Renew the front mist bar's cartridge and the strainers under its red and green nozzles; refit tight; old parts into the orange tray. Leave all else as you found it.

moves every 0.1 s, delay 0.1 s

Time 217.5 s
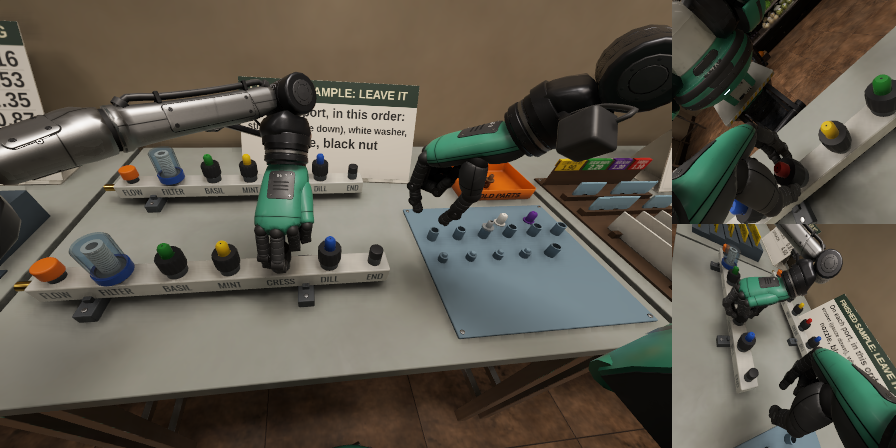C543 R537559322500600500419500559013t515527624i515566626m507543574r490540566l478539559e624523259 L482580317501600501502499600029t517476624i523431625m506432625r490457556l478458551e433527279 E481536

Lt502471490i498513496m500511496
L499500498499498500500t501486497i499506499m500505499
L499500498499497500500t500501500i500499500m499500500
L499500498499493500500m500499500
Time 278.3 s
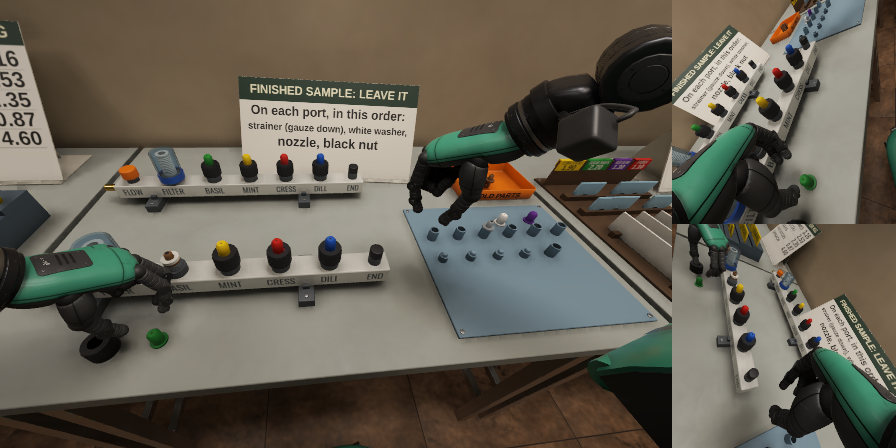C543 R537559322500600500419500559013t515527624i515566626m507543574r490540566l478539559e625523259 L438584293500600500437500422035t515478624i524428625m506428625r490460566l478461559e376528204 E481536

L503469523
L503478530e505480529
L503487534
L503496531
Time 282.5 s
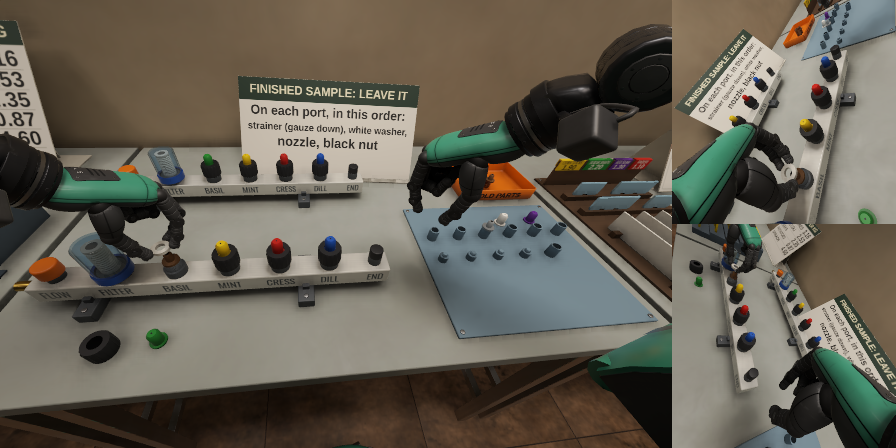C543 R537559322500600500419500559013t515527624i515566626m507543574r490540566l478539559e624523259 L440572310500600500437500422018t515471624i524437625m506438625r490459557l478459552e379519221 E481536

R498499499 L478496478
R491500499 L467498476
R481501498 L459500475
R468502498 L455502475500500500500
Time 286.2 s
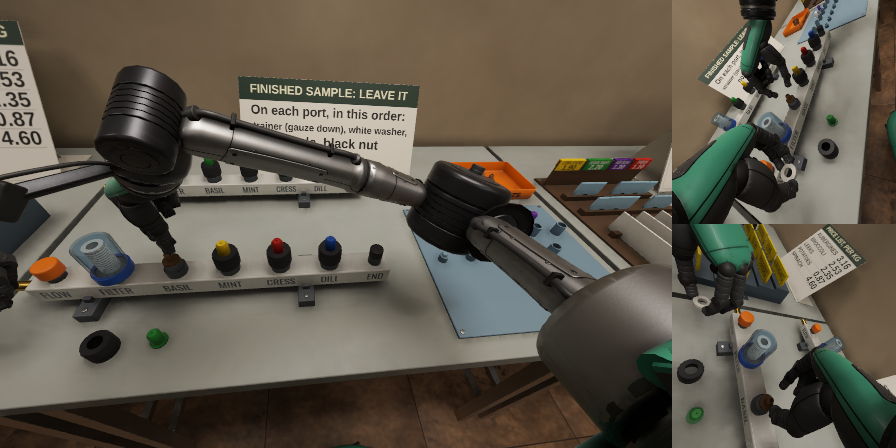C543 R440572314500600500419500559013t515527624i515566626m507543574r490540566l478539559e540551314 L402572287500600500437500422018t515471624i524437625m506438625r490458557l478459552e379535187 E481536

R500516498
R500513499
hold
R501502500
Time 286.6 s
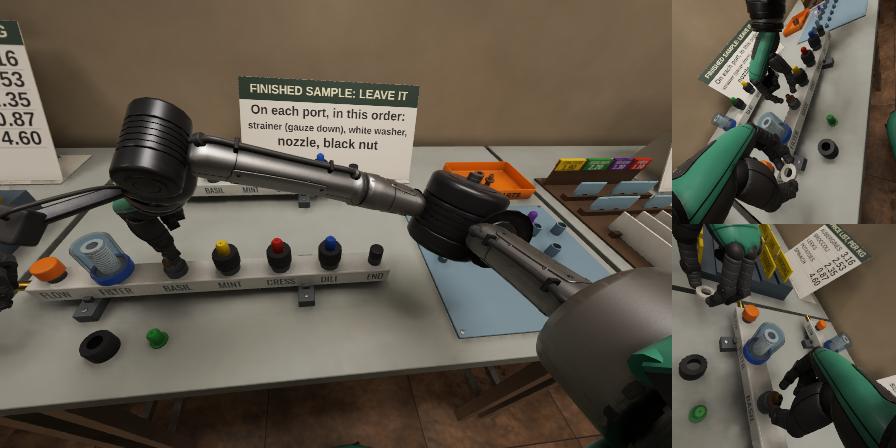C543 R440578314500600500419500559013t515527624i515566626m507543574r490540566l478539559e541554313 L402572287500600500437500422018t515471624i524437625m506438625r490458557l478459552e379535187 E481536

hold
hold
Rt500503500i501496500
Rt500505500i501494500
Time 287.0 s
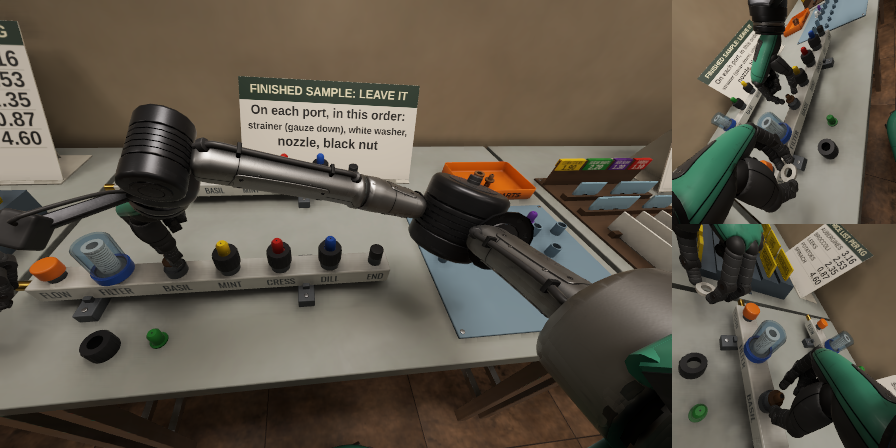C543 R440578314500600500419500559013t515527624i515566626m507543574r490540566l478539559e541555313 L402572287500600500437500422018t515471624i524437625m506438625r490458557l478459552e379535187 E481536

Ri501494500
Rt500504500i501494500
Rt499504500i500494500
Rt499504500i500494500
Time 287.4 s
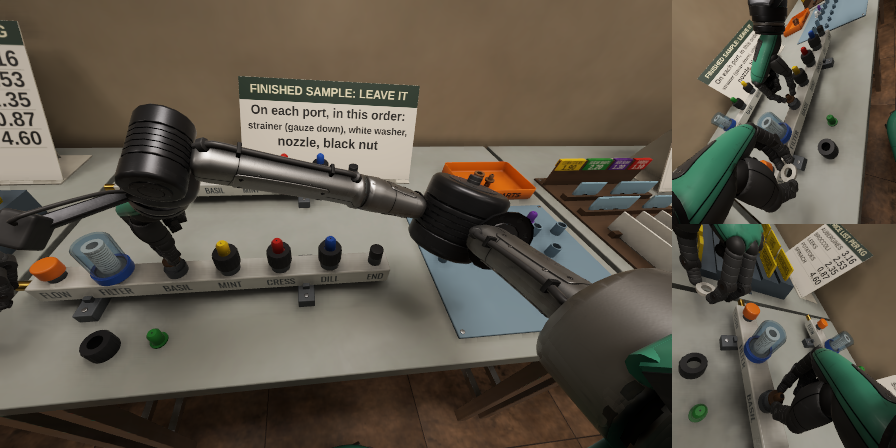C543 R440578314500600500419500559004t515532624i516559626m507544574r490540566l478539559e541555313 L402572287500600500437500422018t515471624i524437625m506438625r490458557l478459552e379535187 E481536

Rt500504500i500499499
Rt501505498i502492497
Rt502517494i504480492m500500498r500500498l501500498
Rt503527488i505470486m500500497r500500497
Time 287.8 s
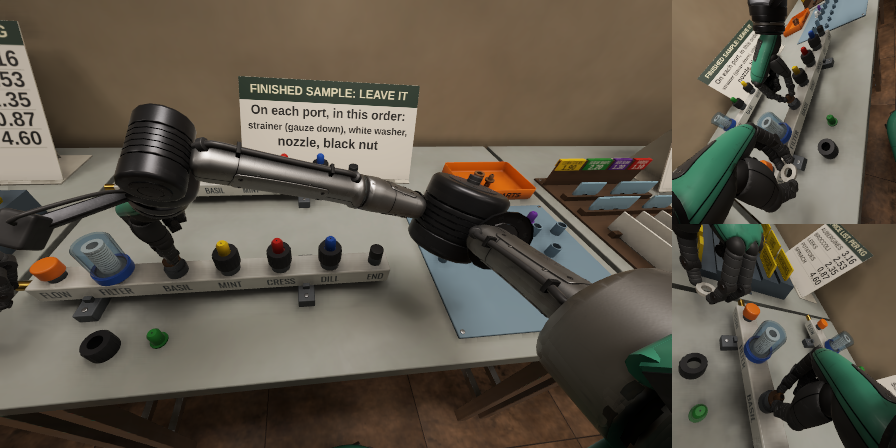C543 R440578314500600500419500559001t515535624i517557626m507544574r490540566l478539559e541555313 L402572287500600500437500422018t515471624i524437625m506438625r490458557l478459552e379535187 E481536

R500499499t504529487i505468484m500500497l501501497
R500495499m500500497r500500497 L500499499
R501489500t505529487m500500497r500500497l501500498
R501485500t505530486i506470484m500500497l500500498
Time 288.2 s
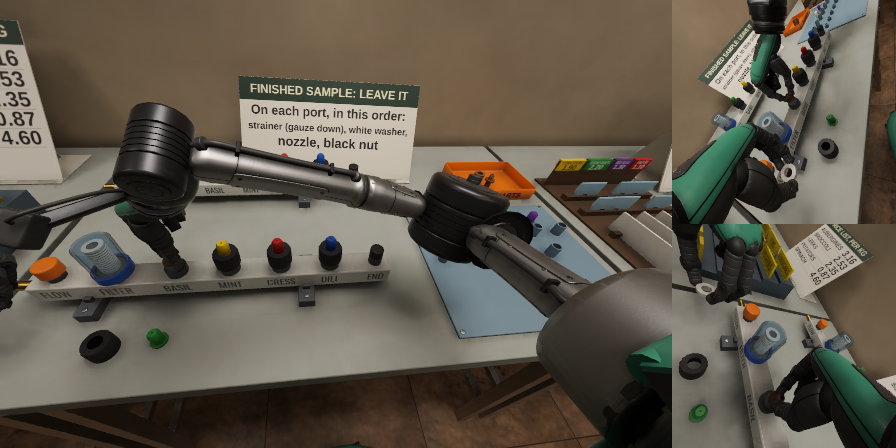C543 R440578314500600500419500559000t514535624i516555626m507544570r490540562l479540556e541555313 L402572287500600500437500422018t515471624i524437625m506438625r490458557l478459552e379535187 E481536

R500483499m500500497r500500497l500500498
R500481499e497489502
R501480500m500500497r500501497l500501498e498488502
R502479500e498489502
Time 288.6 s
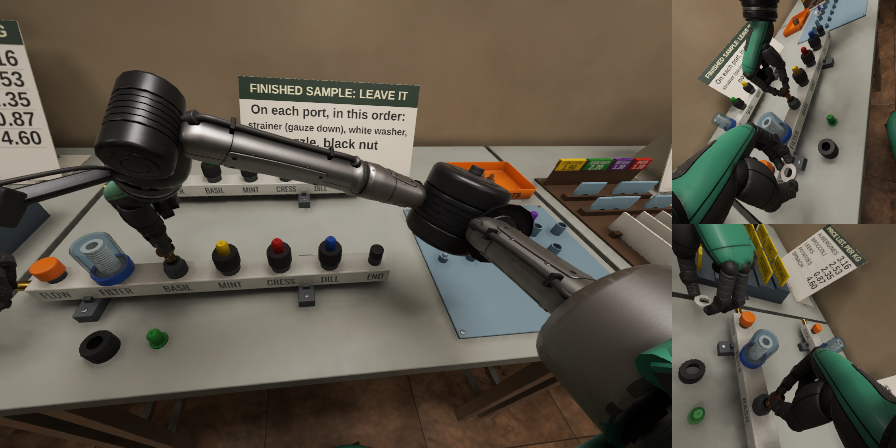C543 R440571314499600500419500559000t514535624i516555626m507544567r490540559l479540554e540552314 L402572287500600500437500422018t515471624i524437625m506438625r490458557l478459552e379536187 E481536

R503479501m500500497r500501498l500501498e498490502
R508476504500501499500e502489503
R516475508500503499500e510489504 Lt501493498i500502500m500502500r500499500
R527483513500505500500m500501499r500501499l500501499e520495504
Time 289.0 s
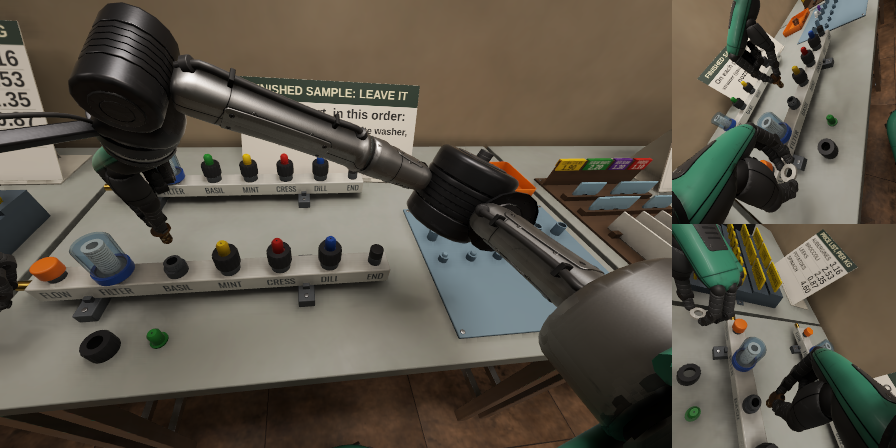C543 R443561315500600500420500560000t514535624i516555626m507544564r490541557l478541552e540547315 L402572287500600500437500422018t515471624i524437625m506438625r490458557l478459552e379535187 E481536

R536492517500507500500e530501503
R544499521500509500500e538505502
R548502523500510500500t506530486r499502499e544505500
R550505524500510499500e546506497
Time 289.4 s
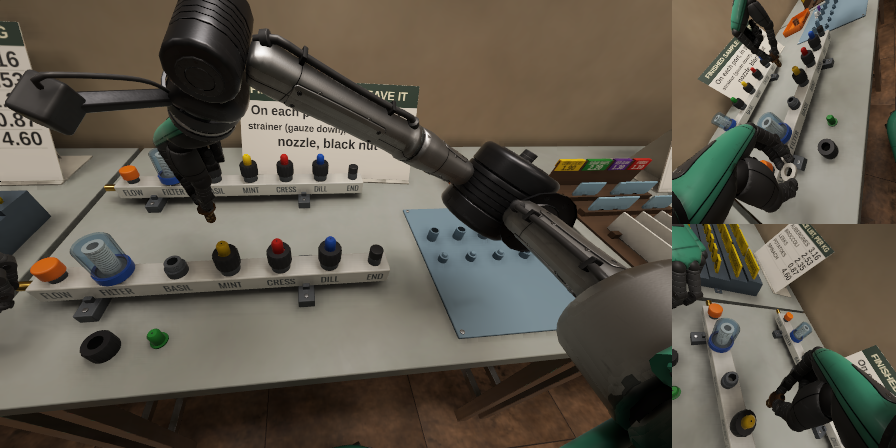C543 R459558323499600500427499569000t514535624i516555626m507545563r490542556l478542551e551546317 L402572287500600500437500422018t516469624i524436626m506437626r490458557l478459552e379535187 E481536

R550504524500509499500e545505493
R550505523499509499500e545504491 Lt500496499i499504499
R550504523500510499500e544502488
R549504524500510499500e542501486
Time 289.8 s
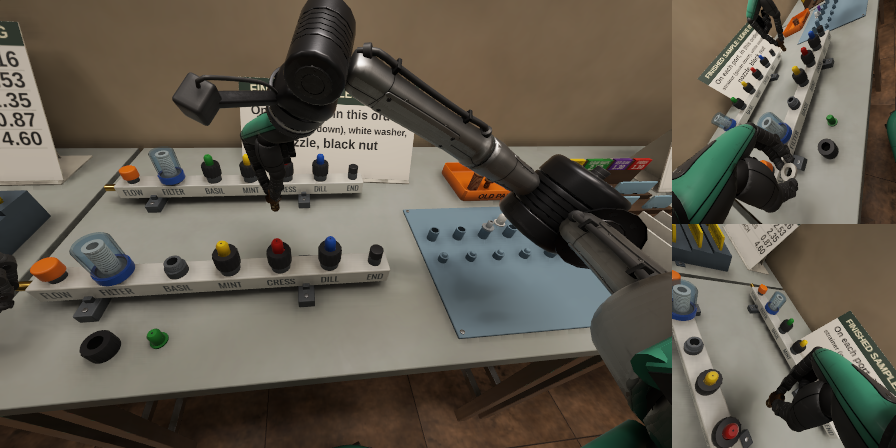C543 R481560333500600500438500578000t515535624i516555626m507545563r490543556l478542551e571548314 L402572287500600500437500422018t516470624i524436626m506437626r490458557l478459552e379535187 E481536

R549504524500510500500e541499483
R550505524500510500500e539499481
R550504524500510499500e537496479
R549504524500510499500e535494478
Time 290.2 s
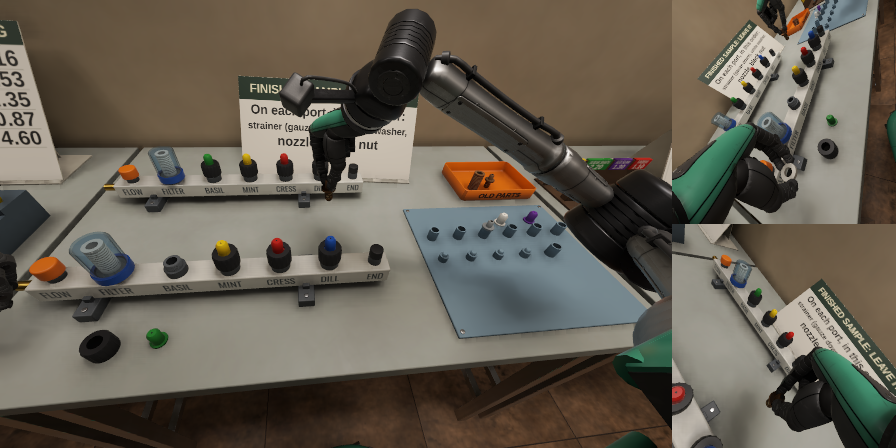C543 R502562344500600500450499587000t515535624i516555626m507545563r490543556l478542551e589548307 L402572287500600500437500422018t516470624i524436626m506437626r490458557l478459552e379535187 E481536

R550504524500510500500
R550504524500509500500
R549504524500509500500
R549504524500510500500
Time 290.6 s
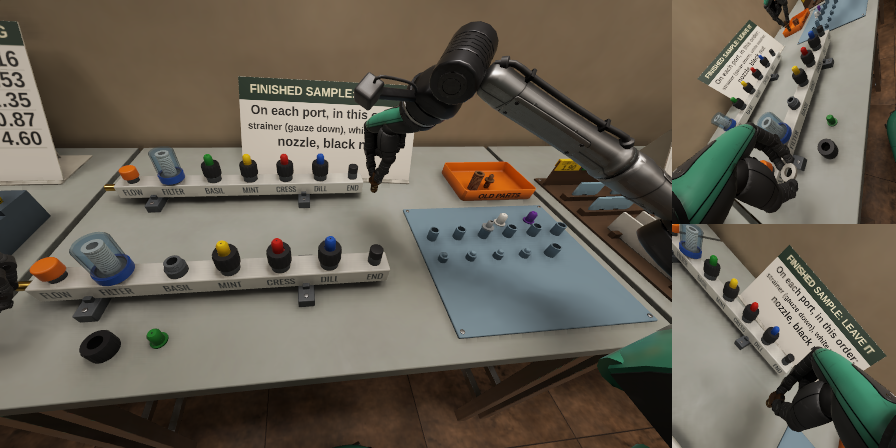C543 R524564355500600500463500593000t515535624i516555626m507545563r490543556l478542551e603546297 L402572287500600500437500422018t516470624i524436626m506437626r490458557l478459552e379535187 E481536

R550504524500510500500
R550504524500510499500
R550504524500510499500
R550504524500510500500
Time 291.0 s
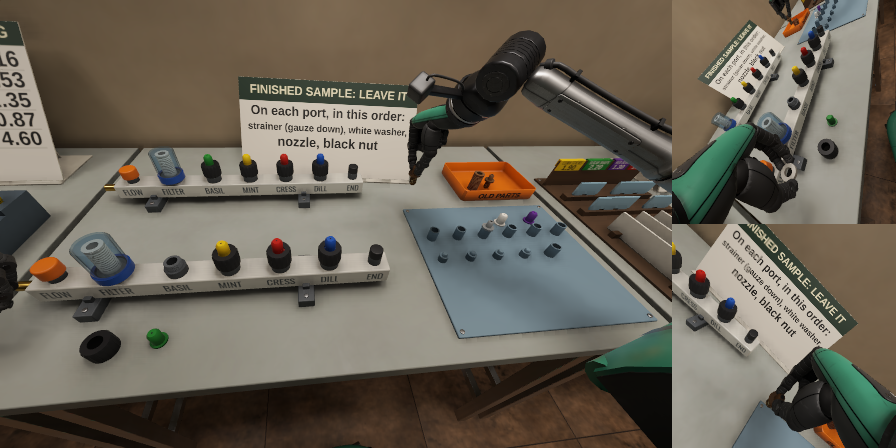C543 R545566365500600500477500597000t515535624i516555626m507545563r490543556l478542551e612542288 L402572287500600500437500422018t516470624i524436626m506437626r490458557l478459552e379535187 E481536

R550504524500510500500 L500500500
R550504524501510500500
R550504524501510499500
R549504524500510499500
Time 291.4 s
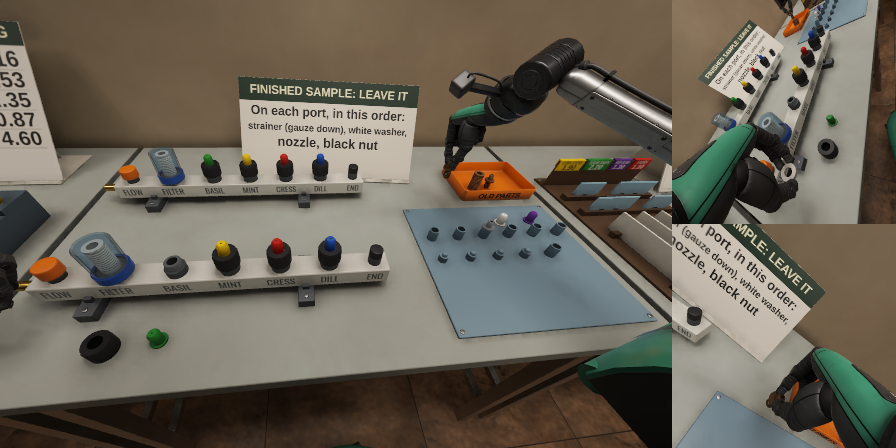C543 R567568376500600500492500600000t515535624i516555626m507545563r490543556l478542551e616539283 L402572287500600500437500422018t516470624i524436626m506437626r490458557l478459552e379535187 E481536

R549504525500510500500
R549504525501510500500
R550504524501510499500e496502506
R550504524501509499500e494502509
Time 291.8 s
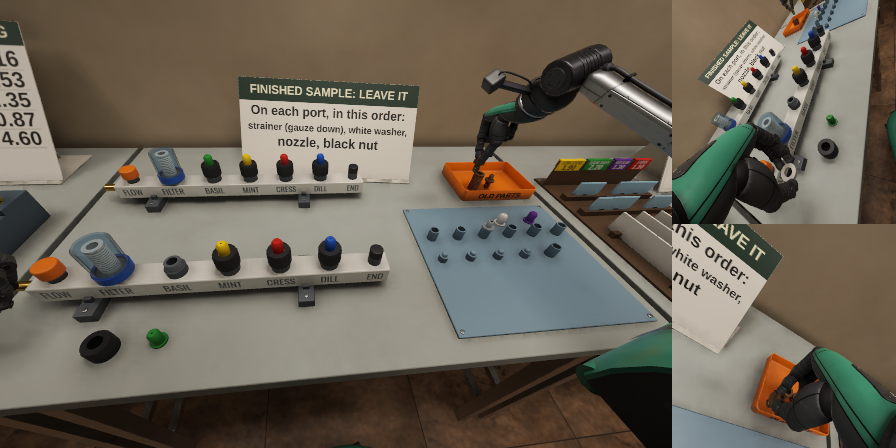C543 R588570387500600500507500600000t515535624i516555626m507545563r490543556l478542551e615540284 L402572287500600500437500422018t516470624i524436626m506437626r490458557l478459552e379535187 E481536

R549503524501509500500e491504513
R547504524500510500500e486506517
R544504523500509499500e483505519
R535507518501507499500e486503516
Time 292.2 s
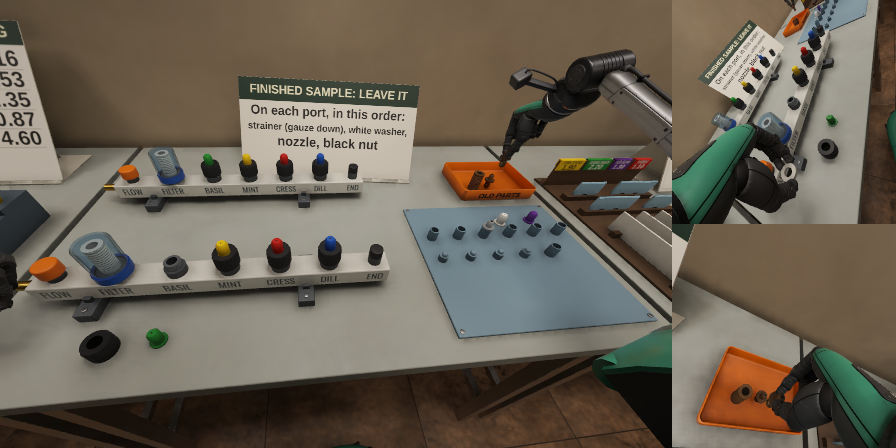C543 R609572397499600499521501598000t515535624i516555626m507545563r490543556l478542551e611542289 L402572287500600500437500422018t516470624i524436626m506437626r490458557l478459552e379536187 E481536

R525512512501505499500e490503511
R515514508501503499500e494503506
R506514504500502499500
R502509501t507530486i506471485
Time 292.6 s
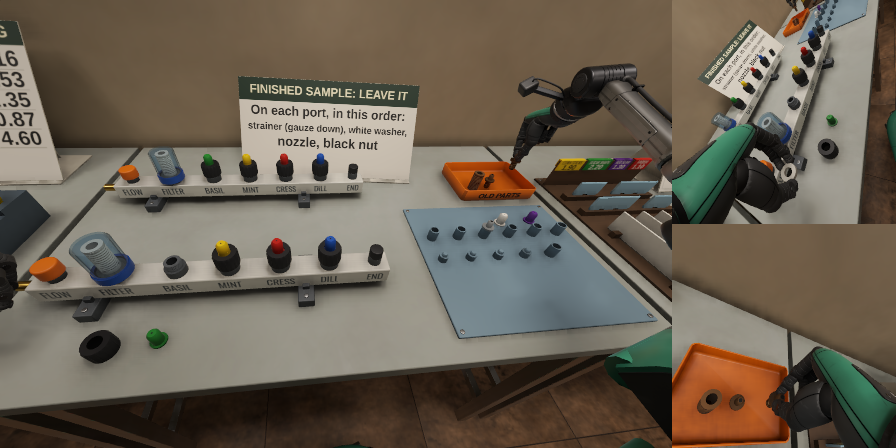C543 R619577402500600500527500596000t515535624i516555626m507545563r490543556l478542551e606543295 L402572287500600500437500422018t516470624i524436626m506437626r490458557l478459552e379535187 E481536

R500503500
hold
Lm500504498
R500501500
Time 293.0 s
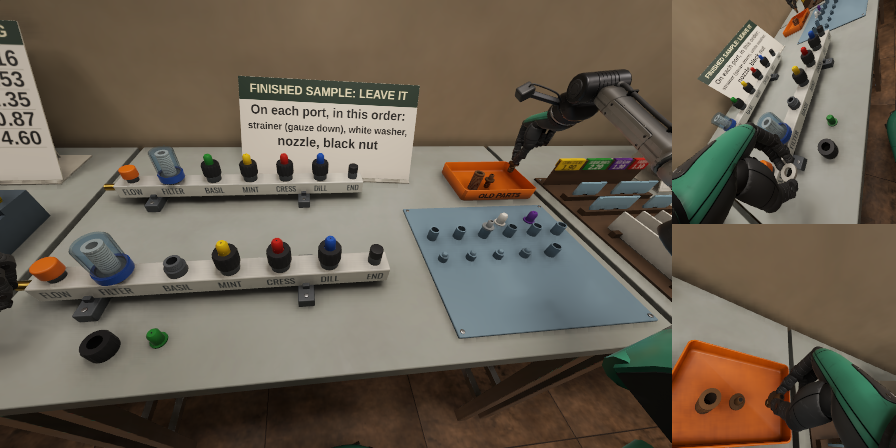C543 R620579402500600500528500596000t517535624i516555626m507545563r490543556l478542551e606543295 L402572287500600500437500422018t516470624i524437626m506437625r490458557l478459552e379535187 E481536

R500509500
R500518499
R500524499
R500525499t502529486
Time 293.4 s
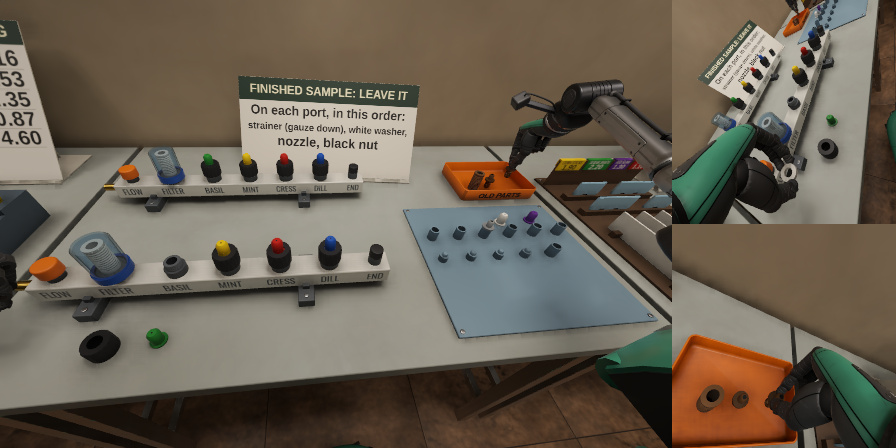C543 R620584402500600500528500596000t518536624i516555626m507545563r490543556l478542551e606544294 L402572287500600500437500422018t515471624i524437626m506438625r490458557l478459552e379535187 E481536

R500520499
R500512500
R500505500
hold
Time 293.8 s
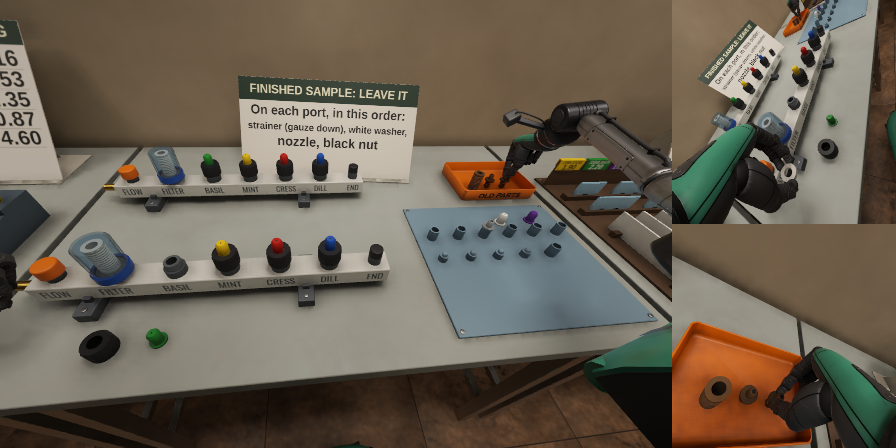C543 R620592401500600500528500596000t517536624i516555626m507545563r490543556l478542551e606547294 L402572287500600500437500422018t515471624i524437626m506438625r490458557l478459552e379535187 E481536

hold
R500503500t501515495i503484494
Rt500500501i500499500
R500502500t500499500i500501500 Lm500502499
Rt500499500i499501500
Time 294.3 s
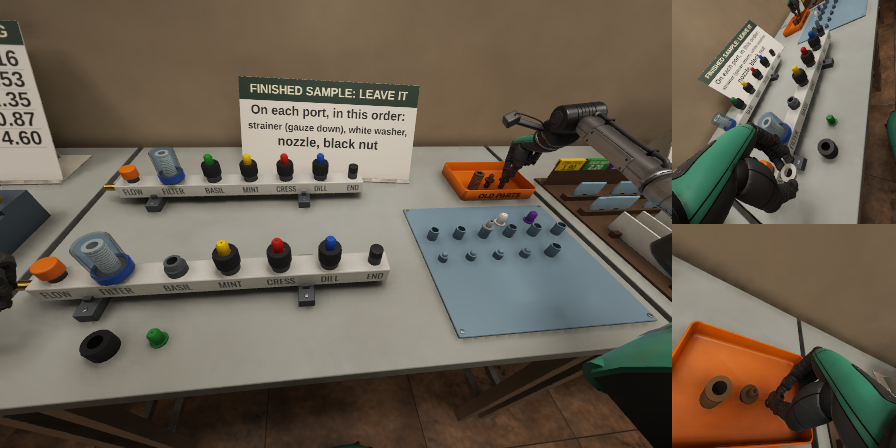C543 R620592402500600500528500596001t517534624i516556626m507545563r490543556l478542551e606547294 L402572287500600500437500422018t515471624i524437626m506438625r490458557l478459552e379535187 E481536

Rt500499499i499502499
Rt500498499i499503499
Rt499492499i499511499m500499504r500498504l501498502
Rt499491500i499512499r500499503l500499502
